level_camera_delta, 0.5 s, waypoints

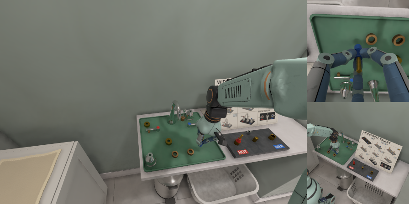R 225 503 341, 0 100 0, -95 -1 32, 8, tips 0 -11 146, 11 6 147, -11 7 146. Base. Camera 604, 0 63 78, 100 0 0

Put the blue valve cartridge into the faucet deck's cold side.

R690446529500503499508t500522486i471484478m528483478 B500500500
